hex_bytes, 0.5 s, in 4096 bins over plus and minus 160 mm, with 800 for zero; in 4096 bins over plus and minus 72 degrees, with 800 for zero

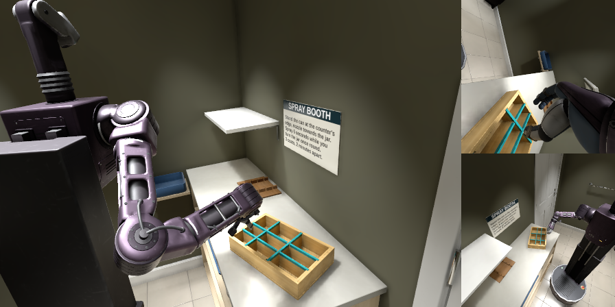R -1 476 662, 34 89 32, -63 -3 77, 40, tips 12 13 105, 20 66 106, 5 66 105, -8 34 55, -18 33 50. Base. Camera 1510, -3 34 94, 100 9 0

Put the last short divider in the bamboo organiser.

done
